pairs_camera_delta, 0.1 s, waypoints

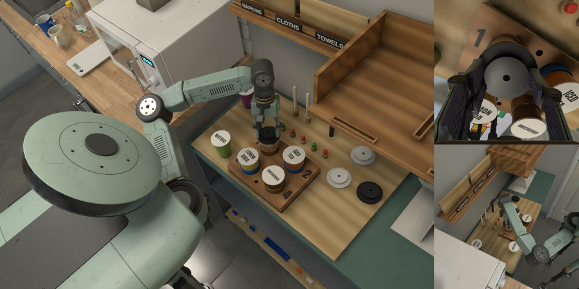R 178 -47 1213, 18 67 72, 93 12 -34, 53. Base. Camera 1128, -21 -57 -79

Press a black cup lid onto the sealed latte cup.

position x=-1 y=+4 z=+0 rotation rx=-0.2 ry=+0.0 rz=+0.0 grip=-10 | base forward=-1 left=+0 turn_left=+0.0
